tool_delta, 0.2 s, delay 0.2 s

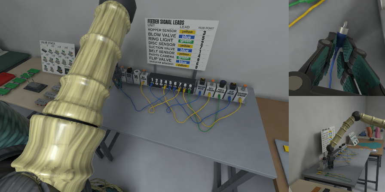R -244 677 815, -1 100 0, 85 0 53, 13. Base. Camera 722, -5 70 71, 100 7 0

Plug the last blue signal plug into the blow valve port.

R492516491500500534487 B500500500
